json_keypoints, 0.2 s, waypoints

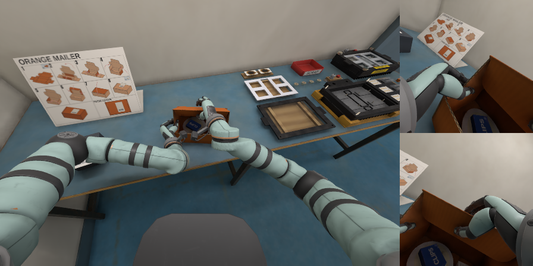R 547 6 150, 56 40 -72, 80 -4 60, 31, tips 14 17 104, 17 60 105, 3 61 105. L 535 107 94, 90 -34 -26, -36 -93 -1, 0, tips 14 -33 104, 18 -43 106, 3 -43 105. Base. Head 0 46. Camera 159 1 554, 56 0 -83, 0 -100 0
{"right": {"points": [478.9, -41.6, 236.9, 526.3, 7.1, 134.7, 567.1, 5.1, 165.4], "thumb": [13.8, 16.6, 104.3], "index": [17.4, 59.6, 104.9], "middle": [3.5, 61.1, 104.8]}, "left": {"points": [426.5, 147.9, 125.3, 530.9, 97.2, 93.5, 538.1, 115.9, 93.6], "thumb": [13.7, -33.1, 103.9], "index": [17.8, -43.4, 105.8], "middle": [2.9, -43.1, 105.4]}, "base": [0.0, 0.0, 0.000], "head": [0.002, 0.799]}

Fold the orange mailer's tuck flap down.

{"right": {"points": [487.1, -42.4, 241.2, 521.0, 6.6, 132.7, 572.8, 4.2, 164.9], "thumb": [12.0, 11.5, 105.2], "index": [17.3, 65.1, 105.6], "middle": [3.5, 64.5, 105.5]}, "left": {"points": [427.2, 147.8, 122.0, 530.5, 95.8, 88.5, 537.9, 114.3, 88.5], "thumb": [17.8, -66.9, 83.7], "index": [15.3, -18.1, 91.4], "middle": [4.7, -30.2, 97.6]}}
